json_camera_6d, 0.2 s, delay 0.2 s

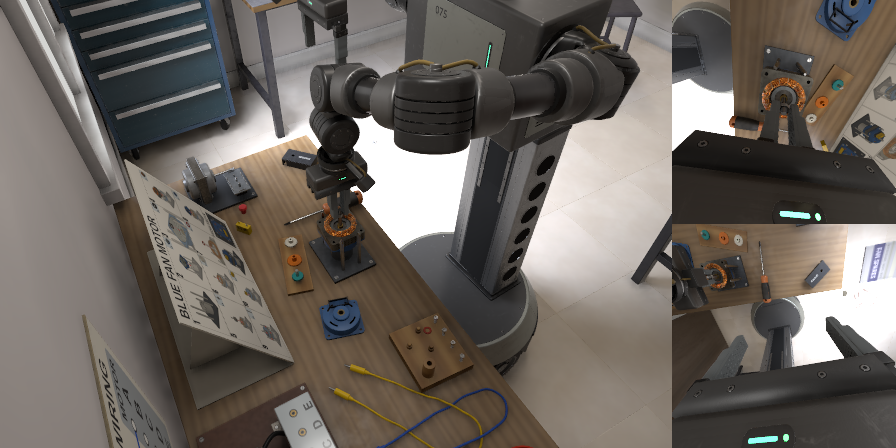R -22 -347 1026, 5 68 74, -53 -61 59, 110. L 7 -29 1047, 5 68 73, -90 35 -26, 13. Base. Camera 895, -5 -68 -74
{"right": {"position": [-0.022, -0.347, 1.026], "rotation": [-0.847, 0.419, -0.328, -0.530, -0.606, 0.593], "gripper": 0.110}, "left": {"position": [0.007, -0.029, 1.047], "rotation": [0.432, 0.648, -0.628, -0.901, 0.346, -0.262], "gripper": 0.013}, "base": [0.000, 0.000, 0.000]}

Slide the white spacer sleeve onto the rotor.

{"right": {"position": [-0.022, -0.347, 1.026], "rotation": [-0.847, 0.419, -0.328, -0.530, -0.606, 0.593], "gripper": 0.110}, "left": {"position": [0.008, -0.022, 1.055], "rotation": [0.432, 0.648, -0.628, -0.901, 0.346, -0.263], "gripper": 0.010}, "base": [0.000, 0.000, 0.000]}
